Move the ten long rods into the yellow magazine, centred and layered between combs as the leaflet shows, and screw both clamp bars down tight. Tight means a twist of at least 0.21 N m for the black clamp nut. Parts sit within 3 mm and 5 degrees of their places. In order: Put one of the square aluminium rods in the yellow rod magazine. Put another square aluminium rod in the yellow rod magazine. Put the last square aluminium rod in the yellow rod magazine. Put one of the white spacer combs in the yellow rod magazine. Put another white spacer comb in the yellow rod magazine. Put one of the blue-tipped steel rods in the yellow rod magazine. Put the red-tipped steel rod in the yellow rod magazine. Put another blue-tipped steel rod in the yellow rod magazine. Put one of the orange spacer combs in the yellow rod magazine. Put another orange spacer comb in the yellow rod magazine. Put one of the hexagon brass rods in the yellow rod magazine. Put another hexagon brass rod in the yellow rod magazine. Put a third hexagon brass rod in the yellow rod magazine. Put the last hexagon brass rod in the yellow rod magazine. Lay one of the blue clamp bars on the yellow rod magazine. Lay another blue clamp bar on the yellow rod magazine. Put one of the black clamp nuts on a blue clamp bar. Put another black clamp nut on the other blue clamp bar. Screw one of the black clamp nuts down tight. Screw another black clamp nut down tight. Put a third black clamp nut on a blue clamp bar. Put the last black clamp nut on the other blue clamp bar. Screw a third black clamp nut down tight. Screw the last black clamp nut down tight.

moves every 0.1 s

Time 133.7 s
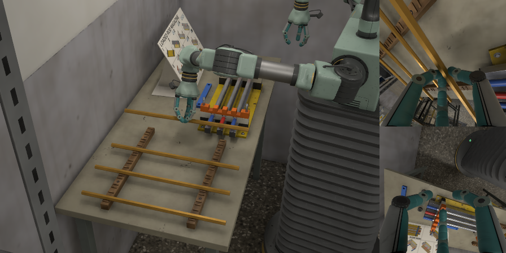C536 R619723717500600500457500410046t500469647i527515647m473516647e680675750 L496754616488592463527539588005t500519646i505496646m495496646e533676579

L514445509502509498500e504469496
L522456516503514497500e504476497
Re499496500 L528471520503518497500e504482500
L530482522503519497500
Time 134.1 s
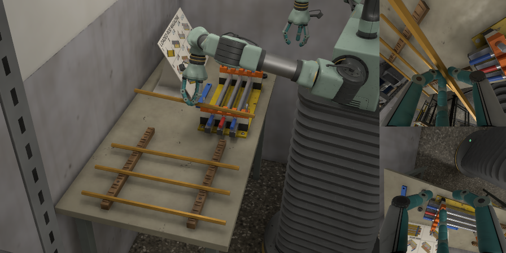C536 R619723717500600500457500410046t500469647i527515647m473516647e680674750 L504740622485594468543535583005t500519646i505496646m495496646e535666576

L530491522503520497500
L529495522503520497500
L528497523503520498500
L527497524503520498500
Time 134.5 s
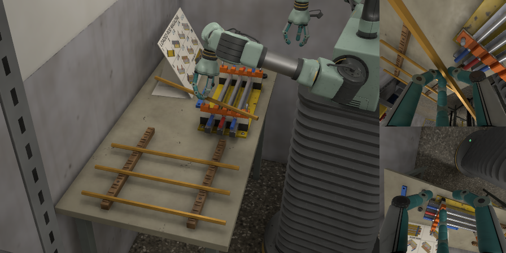C536 R619723717500600500457500410046t500469647i527515647m473516647e680674750 L514740631480595476564531570005t500519646i505496646m495496646e536663578

L525497525503520499500
L524496525503520499500
L522497526502520500500
L521497527502520500500
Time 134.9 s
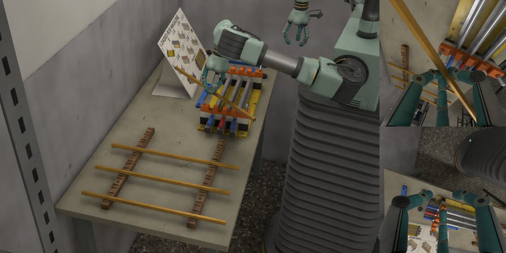C536 R619723717500600500457500410046t500469647i527515647m473516647e680674750 L522739641476596484580529552005t500519646i505496646m495496646e537662582

L519497528502520500500
L517497528502520500500
L515497529501520501500
L514496530501521502500
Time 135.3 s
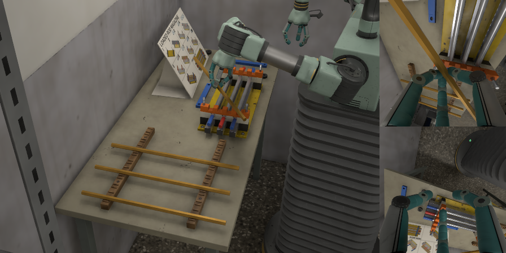C536 R619723717500600500457500410046t500469647i527515647m473516647e680674750 L528740653472596492591529530005t500519646i505496646m495496646e539662589

L513496531501520502500
L512496532501520502500
L510497533501520503500
L508497534500520504500
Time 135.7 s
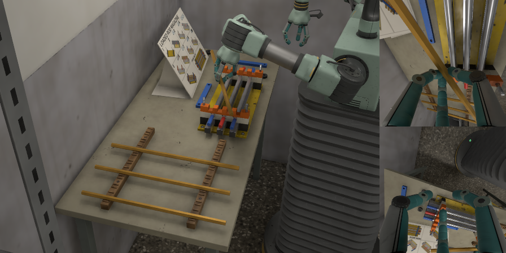C536 R619723717500600500457500410046t500469647i527515647m473516647e680674750 L532740666468595501595532506005t500519646i505496646m495496646e542662597

L507498534500520504500
L506501534500520504500
L506510532500519504500
L506519529500517504500
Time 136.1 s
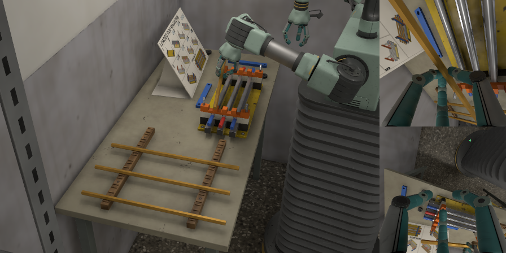C536 R619723717500600500457500410046t500469647i527515647m473516647e680673750 L534743679464593508591537482005t500519646i505496646m495496646e546664606

L505525520500512503500
L503523511500507502500
L502517502
L502509499
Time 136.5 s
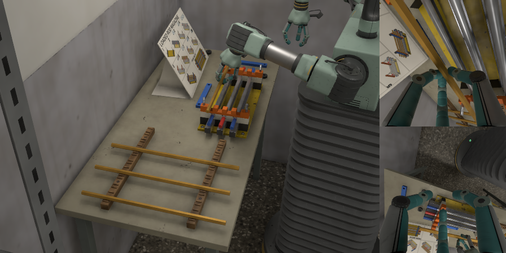C536 R618723717500600500457500410046t500469647i527515647m473516647e680673750 L534752684463592511589539474005t500519646i505496646m495496646e547671611

L502503498
hold
hold
hold
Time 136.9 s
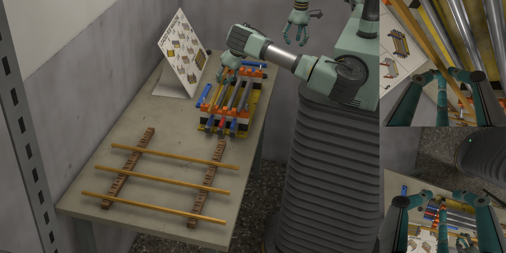C536 R619723717500600500457500410046t500469647i527515647m473516647e680673750 L535753684463592511589539474005t500519646i505496646m495496646e547672612

L499502500500502501500
L498508502500503502500
L498511502500503502500
L499510500
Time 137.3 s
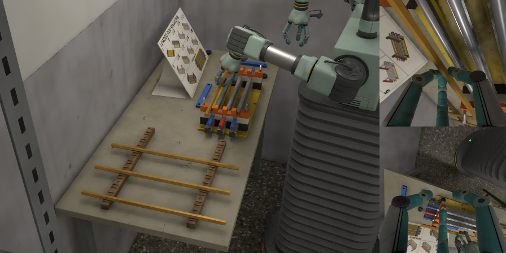C536 R619723717500600500457500410046t500469647i527515647m473516647e680673750 L534757685462591512587540472005t500519646i505496646m495496646e547674613

L500509499e500513504
L501510498e500514504
L502508498e500514504
L501505498e500510502
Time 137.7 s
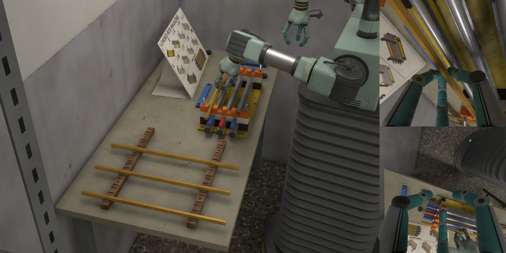C536 R619723717500600500457500410046t500469647i527515647m473516647e680673750 L534760685461591512587541472005t500519646i504495646m495496646e547678613

Le500506501
L501502498500500500500
hold
hold
L501497499
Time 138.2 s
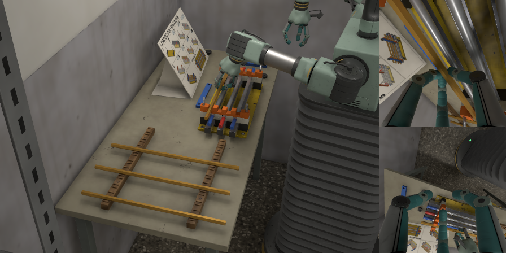C536 R619723717500600500457500410046t500469647i527515647m473516647e680674750 L534761685461591513587541472005t500519646i504495646m495495646e547679613

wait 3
L501496498
hold
Li469520468
Li470520468m530519469
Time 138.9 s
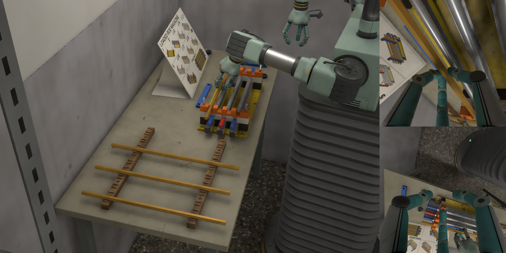C536 R619723717500600500457500410046t500469647i527515647m473516647e680674750 L534760685461591512587541472005t500519646i504495646m495496646e547679613

Lt500473484i471520470m528519471
L501498499t500486494i486510489m513510489
Lt500499500i503500500m497500500
Lt500501500i505499500m495499500
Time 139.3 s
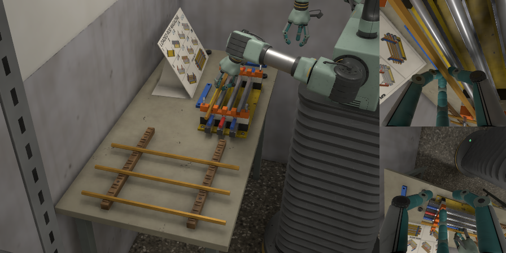C536 R619723717500600500457500410046t500469647i527515647m473516647e680673750 L534760685461591512587541472008t500521647i505495646m494495646e547679613

L501499498t500502499i506499500m494499500
Lt500503499i506499500m495499500
Lt500507500i512494501m488494501
Lt500507500i515493500m488493500
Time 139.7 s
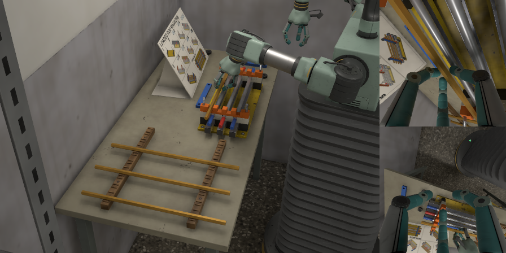C536 R619723717500600500457500410046t500469647i527515647m473516647e680674750 L534760685461591512587541472021t500525646i513492646m486493646e547679613

Lt500503500i510495500m491495500
L503494497t500498500i504498500m497498500
L506486496i501499501m498499501
L503475488500497500500t500494498i491505497m508505497
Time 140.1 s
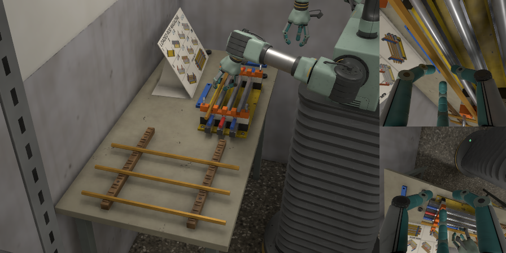C536 R619723717500600500457500410046t500469647i527515647m473516647e680674750 L534759684461591512587541472036t500527646i522487646m478488646e547677613

L495467477501493498500t500498500i499500500m500500501
L484469462501486496500t500492498i490506496m509505496
L475476448501480494500t500501501i504498501m496498501
L469484439501476494500i504498501m497498501
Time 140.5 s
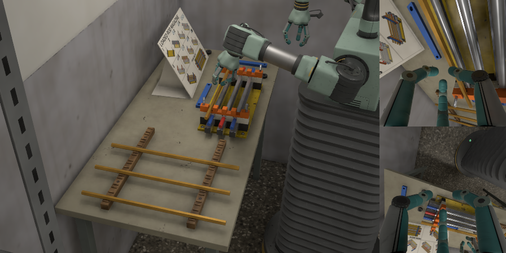C536 R619723717500600500457500410046t500469647i527515647m473516647e680673750 L530749673463593508592538486023t500521645i516491644m483491644e542669602

L467487435501475494500
L467488435500475495500i502498501
L468488435499475496500
L468488436499475496500
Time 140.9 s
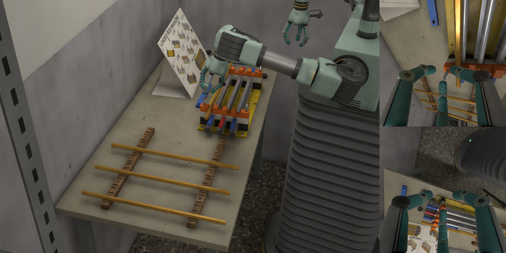C536 R618723717500600500457500410046t500469647i527515647m473516647e680674750 L517744649469595497594531516033t500525646i521488646m479488646e536665583

L468487436499474497500e493498455
L467488436499474497500
L467488435498474499500
L467488435498474499500
